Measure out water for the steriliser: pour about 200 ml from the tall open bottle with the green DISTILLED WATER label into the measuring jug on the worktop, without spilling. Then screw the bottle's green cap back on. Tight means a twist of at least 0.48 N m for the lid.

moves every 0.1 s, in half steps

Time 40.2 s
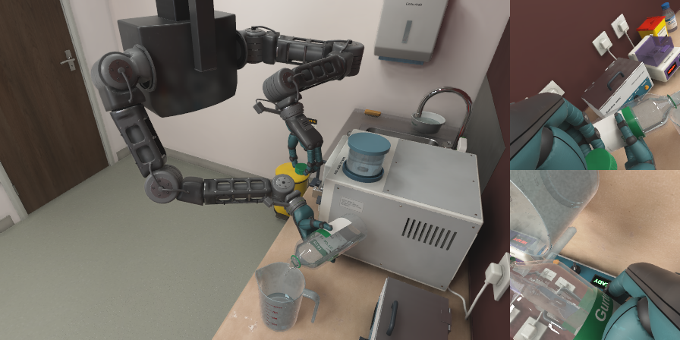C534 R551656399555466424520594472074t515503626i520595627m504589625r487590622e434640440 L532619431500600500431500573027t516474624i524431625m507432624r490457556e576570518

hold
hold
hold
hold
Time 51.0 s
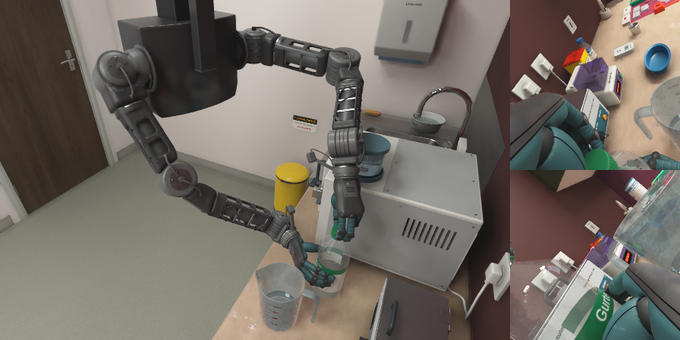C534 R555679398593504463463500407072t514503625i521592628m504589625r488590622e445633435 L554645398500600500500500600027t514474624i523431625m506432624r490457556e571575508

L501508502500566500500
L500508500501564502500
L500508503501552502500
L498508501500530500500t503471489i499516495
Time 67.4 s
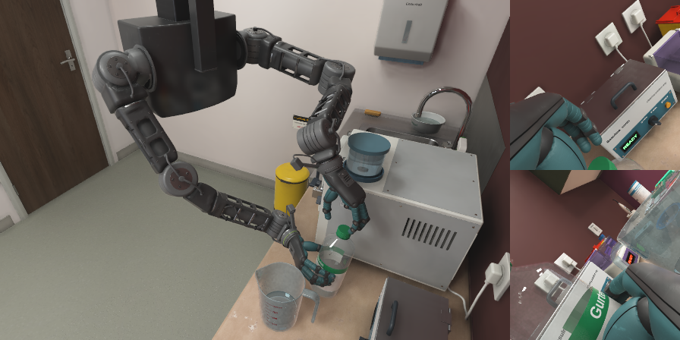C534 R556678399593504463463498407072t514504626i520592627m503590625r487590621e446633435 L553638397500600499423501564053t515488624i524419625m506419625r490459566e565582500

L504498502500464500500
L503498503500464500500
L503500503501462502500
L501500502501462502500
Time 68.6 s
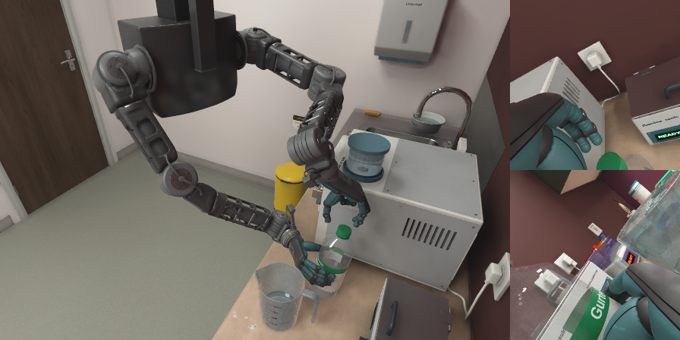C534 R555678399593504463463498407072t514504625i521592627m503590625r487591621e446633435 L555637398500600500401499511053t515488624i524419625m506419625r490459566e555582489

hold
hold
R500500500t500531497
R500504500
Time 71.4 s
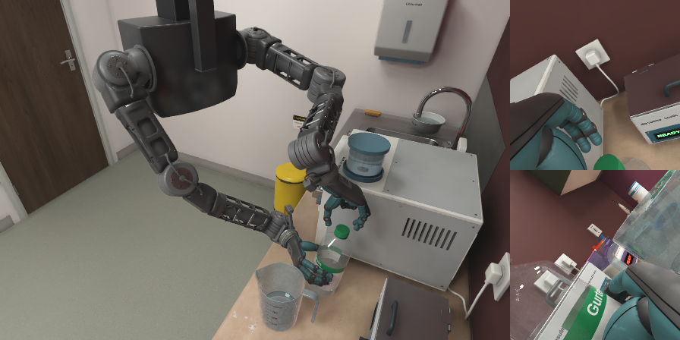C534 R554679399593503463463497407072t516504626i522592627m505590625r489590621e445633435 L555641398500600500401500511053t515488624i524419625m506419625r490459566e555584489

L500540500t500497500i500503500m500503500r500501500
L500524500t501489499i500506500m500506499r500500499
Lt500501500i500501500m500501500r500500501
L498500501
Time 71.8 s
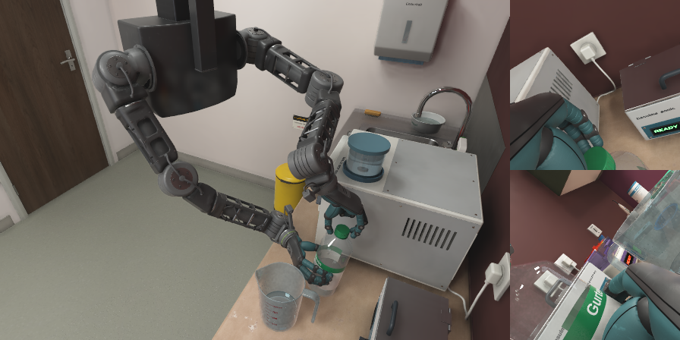C534 R554679400593503463463497407072t516504626i522592627m505590625r489590621e445633435 L555646398500600500401500511040t516480624i524424625m506424625r490460566e554587489

Rt490530497m500486499 Li500498500
Lt500505500i500496500m500497500
R496512501500500500500 L497500503m500497500
R494514502500500497500 L493502504r500500499
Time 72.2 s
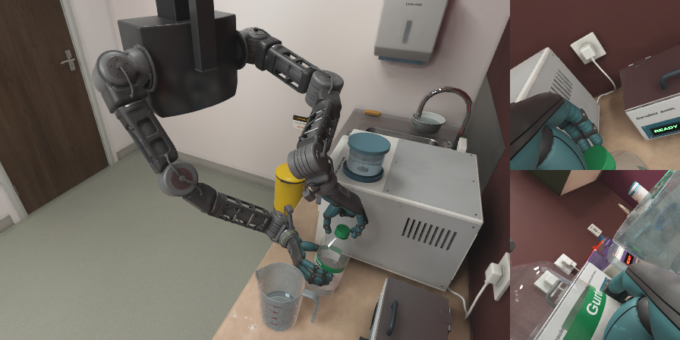C534 R554679399593503463463497407072t515504626i522592627m505590625r489590621e445633435 L555646398500600500401500511049t515485624i524421625m506421625r490460567e554587489

R493514504499500496500 L490502506
R491516505499500496500 L488502508
R492516507499500496500 L488502508
R492516507499500496500 L488502508
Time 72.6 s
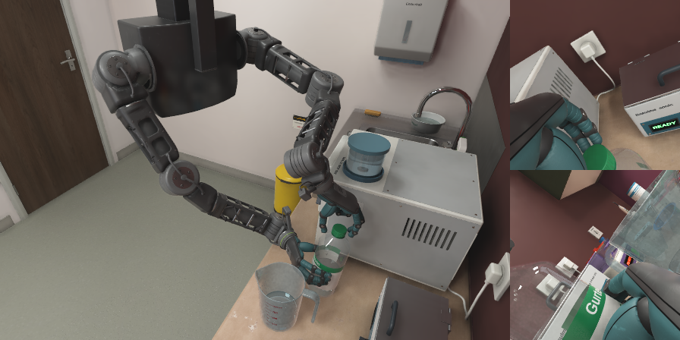C534 R553679400593499463463497407072t515504625i523593627m505590625r489591621e446633437 L553647399500600500401500511052t515487624i524420625m506420625r490460566e554587490

R492516507499500496500 L488502508
L492502507
R497514505500498500500 L495502504
hold
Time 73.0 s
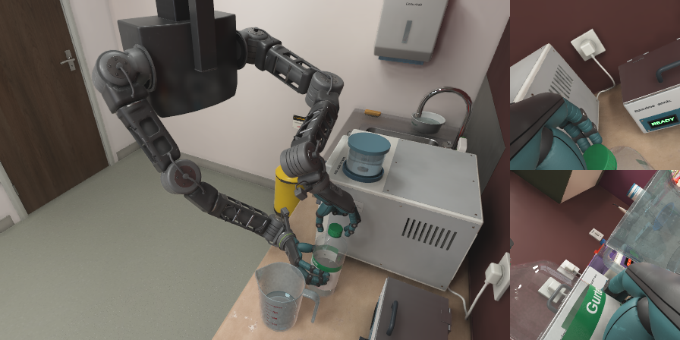C534 R552680400593495463463497407072t515505625i523593627m505590625r489591621e447633438 L551647400500600500401500511052t515487624i524420625m506420625r490460566e554588490

hold
hold
hold
L500500503
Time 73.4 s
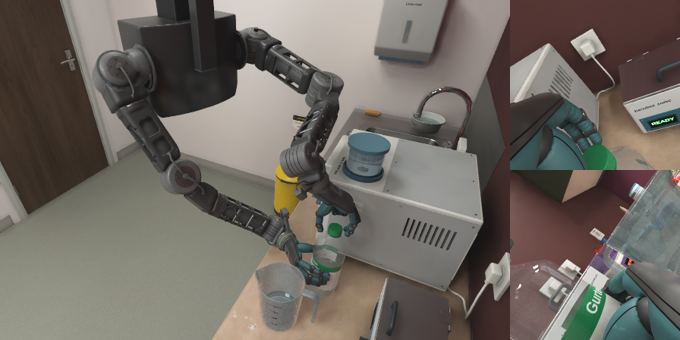C534 R552680400593495463463497407072t515505626i523593627m505590625r489591621e447633438 L551647400500600500401500511052t515487624i524420625m506420625r490460566e554588490

hold
Rt493530497i498491501 L501502504
hold
hold
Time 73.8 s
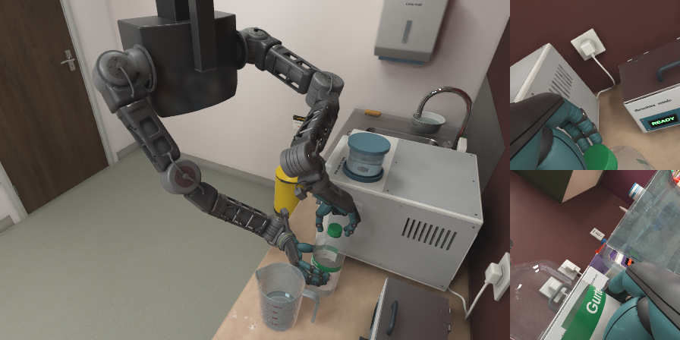C534 R552680400593495463463497407072t515505626i523593627m505590625r489591621e447633438 L551647400500600500401500511052t515487624i524420625m506420625r490460566e554588490

hold
L502500499t500496500i500502500m500501500
L502500496t500489499i500505500m500505499r500500498
Lt500494500m500505500r500500501
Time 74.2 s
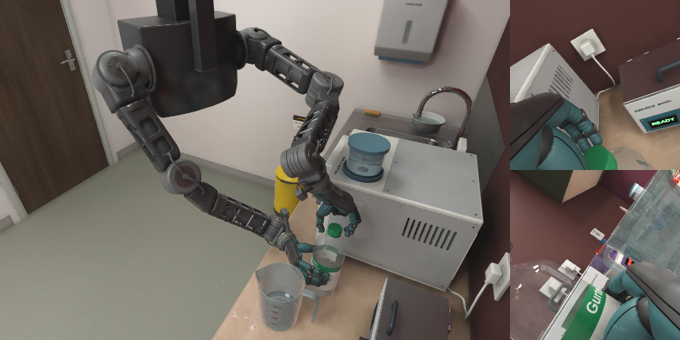C534 R552680400593495463463497407072t515505626i522593627m505590625r489591621e447633438 L552647400500600500401500511046t515483624i524421625m506421625r490460565e554588490

Lt500496500i500505500m500505500r500500501
Lt500498501i500505500m500504501
Lt500497500i500505500m500504500
Lt500496500i500505500m500505500
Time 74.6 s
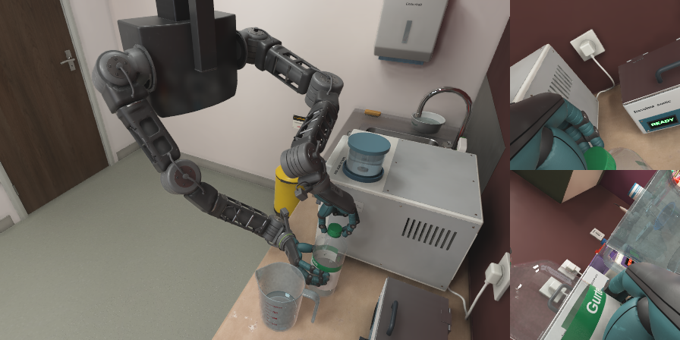C534 R552680400593495463463497407072t515505626i522593627m505590625r489591621e447633438 L551647400500600500401500511036t515478625i524427625m506427625r490460566e554588490

Lt500495500i500505500m500505500
Li500505500m500505500
Lt500501500i500500499m500505500
Lt501488497i499506498m500505498r500500499
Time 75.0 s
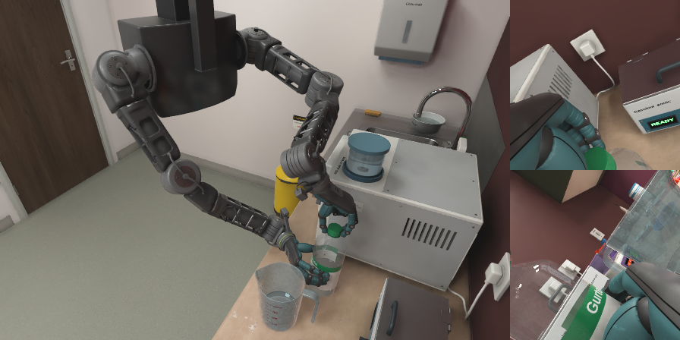C534 R552680400593495463463497407072t515505626i522593627m505590625r489591621e447633438 L551647400500600500401500511031t515477625i524431626m506432626r490460566e554588490

Lt502475492i498511497m499509496r500500497
Lt503470490i498514497m499511495
Lt502477493i499511497m500509496r500500497
Li499512497m500510496r500500497
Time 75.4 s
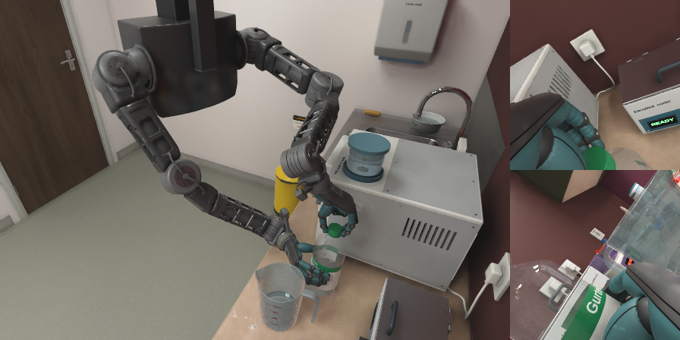C534 R552680400593495463463497407072t515505626i522593627m505590625r489591621e447633438 L551647400500600500401500511028t515474624i524431625m506432625r490459563e554588490

Lt503474492i498514497m500512496
Rt494529497m499486498r500493501 Lt503473491i498514496r500500497
Lr500500497
Lt503472491m500512495
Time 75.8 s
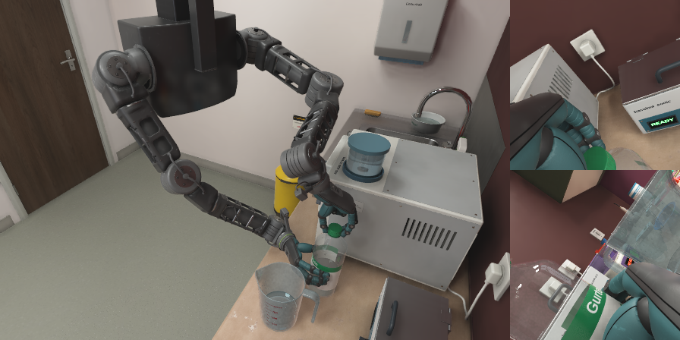C534 R552680400593495463463496407072t515505625i522593627m505590625r489591622e447633438 L551647400500600500401500511027t515474624i524432625m506432625r490459560e554588490

Rr499494500 Lt503472490i498514496m500513495r500499497
Lt504471490i498515496
hold
Lt504469489r500499499
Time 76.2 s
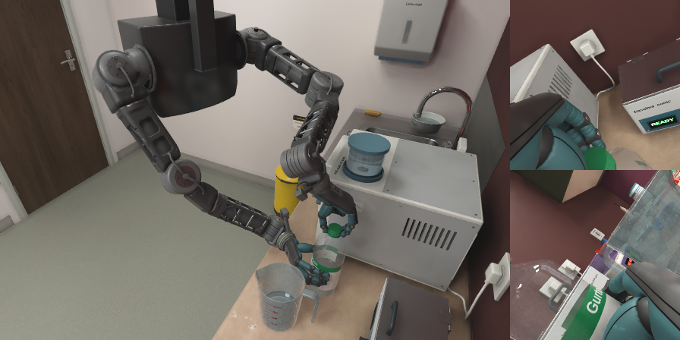C534 R552680400593495463463496407072t515505625i522593627m505590625r489591622e447633438 L551647400500600500401500511027t515475624i525432625m507432625r490458557e554588490

L500500500500506500500i497516495m499514494
L498500501500512500500t504468488r500499499
L500500503500518500500
L500500503500522500500
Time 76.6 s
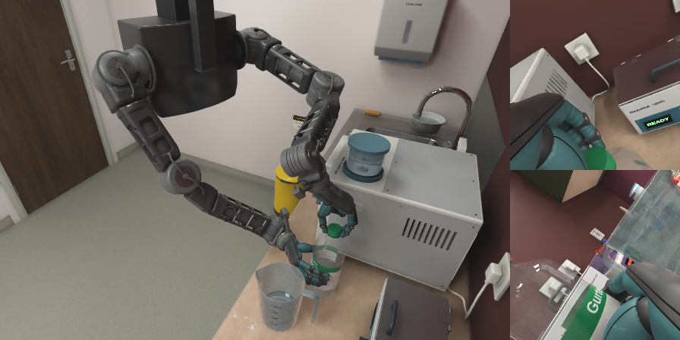C534 R552680400593495463463496407072t515505625i522593627m505590625r489591622e447633438 L551647400500600500402500518027t516474624i524432625m506433625r490457556e555588491

L501500502500524500500e519490515
L501500502500524500500
L501500502500524500500
L500500503500522500500t498468488i498517495m500512495
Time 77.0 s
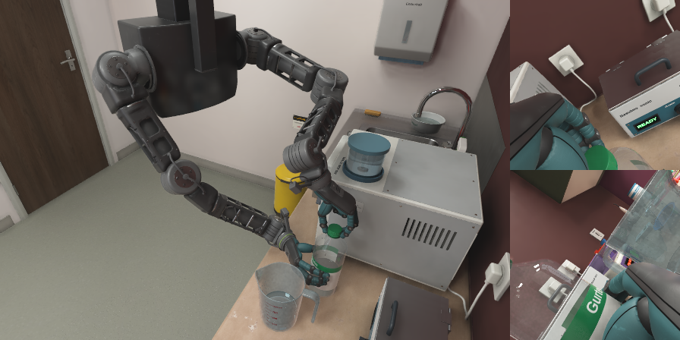C534 R552680400593495463463497407072t515505626i522593627m505590625r488591622e447633438 L551647400500600500406500534026t520474624i524431625m506434624r490457556e559586494

L500500503500518500500
L500500500500514500500t495469488
L500500500500510500500
Lt493469488
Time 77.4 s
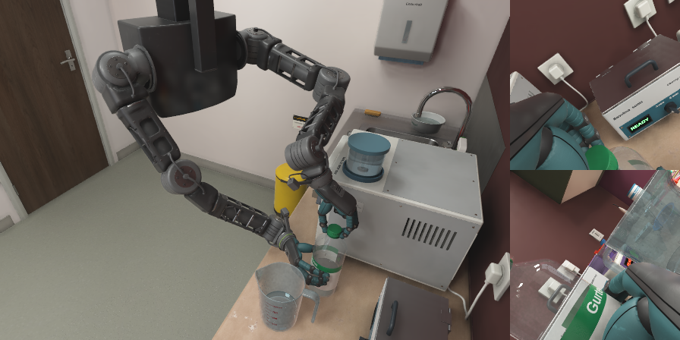C534 R552680400593495462462497407072t515505626i522593627m505590625r488590622e447633438 L551647400500600500410500543026t522474624i523431625m506435624r490457556e561586496

hold
Lt491469488
hold
R497512505501498502500 L501500502500508500500
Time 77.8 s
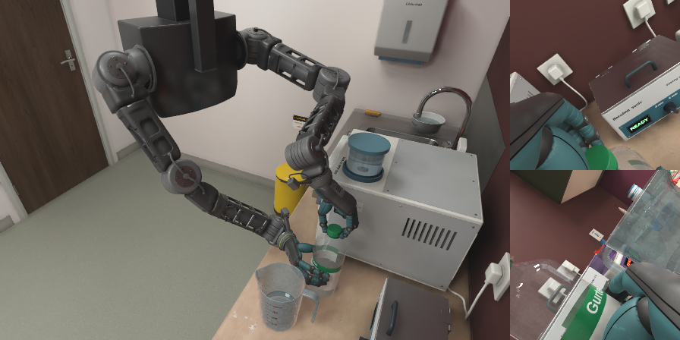C534 R552680400592495462462497408072t515505626i522593627m505590625r488590622e447633438 L551647400500600500410500544026t521474624i523431625m506435624r490457556e561586496

L501500502500514500500t490469488
L501500502500518500500
L498500501500520500500
L501498502500522500500t488469488m501510496
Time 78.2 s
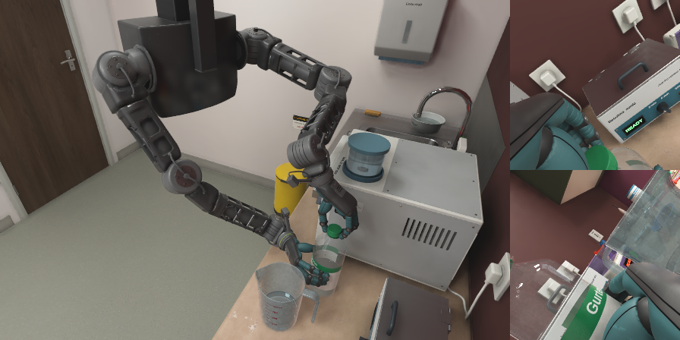C534 R552680400592495462462497408072t515505626i522593627m505590625r488590622e447633439 L551647400500600500415500552026t521474624i523431625m505435624r490457556e562586498

L501498502500522500500
L500498500500518500500t487469487
L500500500500512500500
Rt492529497r501494500 L500500500500508500500t486469487
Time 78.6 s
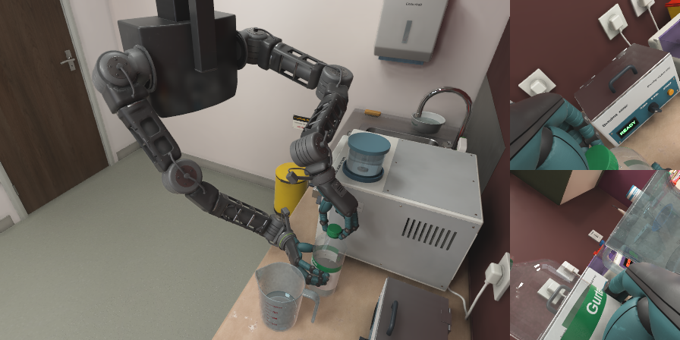C534 R552680400592495461461497408072t515505626i522593627m505590625r488590622e448633439 L552647400500600500420500560026t521474624i523431625m505435624r490457556e564586500

R498498501500500500500 L498500501500498500500
R498498501
hold
Lt486469487i499517495
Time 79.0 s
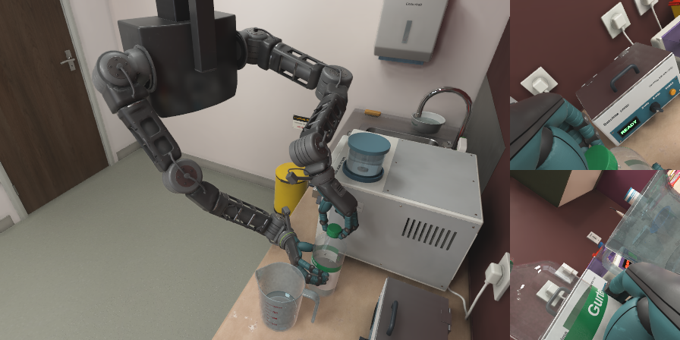C534 R552679400591495460460497409072t513505625i521593627m504590625r488590621e448633439 L551647400500600500419500558026t520474624i523431626m505435625r490457556e564586500

hold
R501504502
R501506502t496529497 L500502500500506500500
R501508502 L500502500500508500500
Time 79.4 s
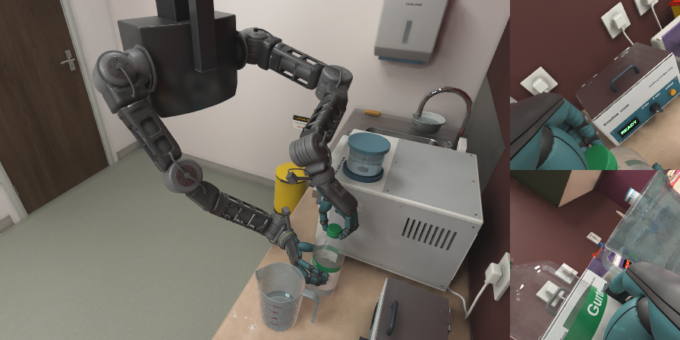C534 R552679400591495460460497409072t513505625i521593627m504590625r489590621e448633439 L551647400500600500419500559026t519474624i524431626m505434625r490457556e564586500

R501510502 L501504502500512500500
L501504502500516500500
L501502502500516500500
L498502501500514500500t495472489m501509497
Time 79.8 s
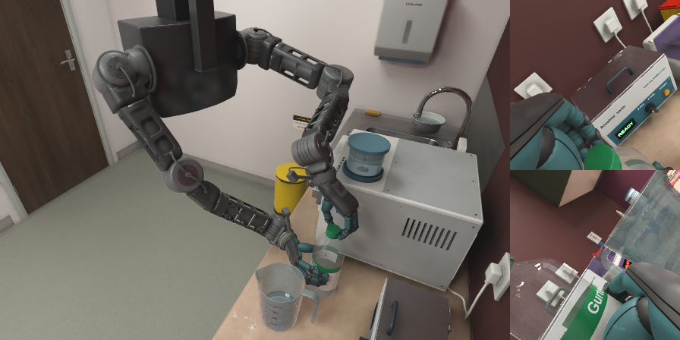C534 R552680400592495460460497408072t515505625i521593627m505590625r489590621e448633440 L552648400500600500424500565009t500461619i524435625m506440622r490457556e565586502

Lt516479493i497517495m499509496
Lt517488497m499507497
Lt516488497i497516495m499507497
Lt514486496i497517495m499507498
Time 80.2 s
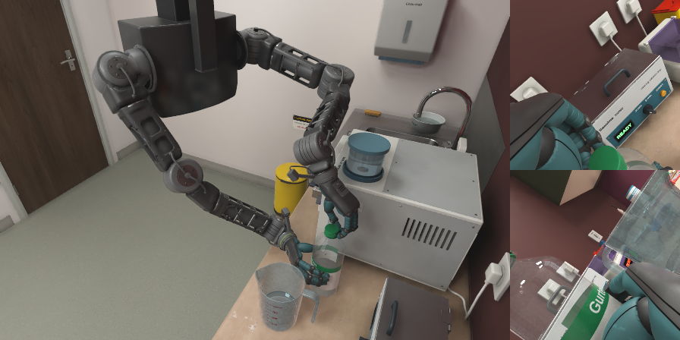C534 R553680400592494461461497408072t517505626i521593627m505590625r489590622e448633439 L552647400500600499426501567000t503454617i524437625m506444622r490457556e565586503

Rt491529497i500490502r500495500 L496502501i497517494m499508497
R498506501 L501500502t512486494i498515495m499510496
R498504501 L505494503t511486494i498513496m500512495
R500504500 L507486502m500513494
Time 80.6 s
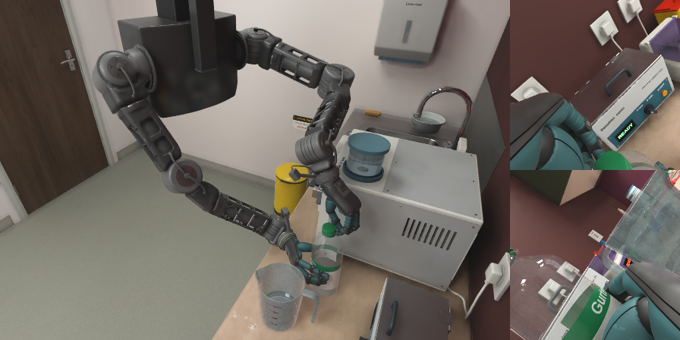C534 R552680400592494462461497408073t516505625i521595627m505590625r489590622e448633439 L554647400500600500426500567000t510449617i522448623m506442624r490457556e566586503

Rt495516500i500493501m500492500r500497500 L504474502t508488495
Rt501502500i500499500m500499500r500499500 L500460500t507487494i499509496m499515493
R499504498t501499500i500503500m500502500r500502500 L489444499t506491496i499506497m498512494r500500501
R499502498t501497500i500505499m500504499r500504500 L473428500t505508503i501492501m499500498r500501504e502462490
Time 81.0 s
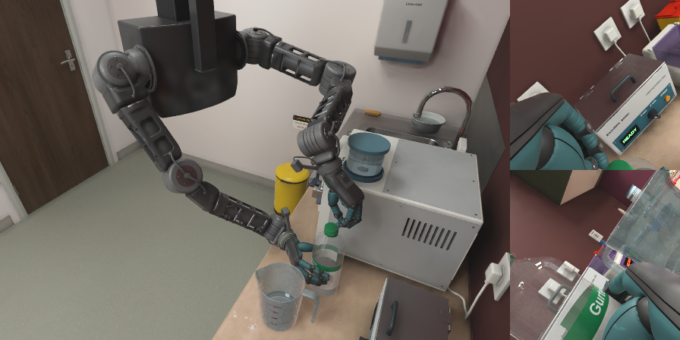C534 R553680400592495462461497408077t516501625i521596627m505591625r489591622e448633439 L553639400500600500426500567000t511448618i522452622m508442625r490457556e567583503

R497498500t500492500i500511496m500514500r500515500 L463420503t502530507i502481504m500487500r500502508
Rt500481495i500517492m499519498r500519497 L460416503t501536507i502475504m500482501r500501507
Rt499481494i500517491m499518497r499517496 L463428503t502531504i500480502m500480502r500501506
Rt499488495i500508496m499509497 L473446502i500485500
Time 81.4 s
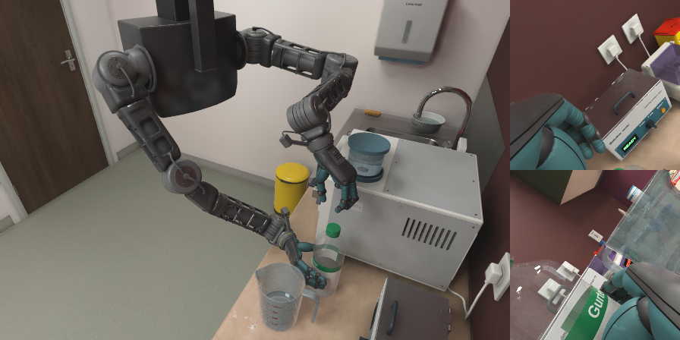C534 R552680400592495461461497408096t516485622i521613620m504610624r489609619e447633439 L546623401500600499426501567039t513481625i524428626m507425625r490459564e567575501

Rt499497498i500499501 L483468502r500501502
L493484501
R500488500501500502500 Lt500501500
R502462499504498505500
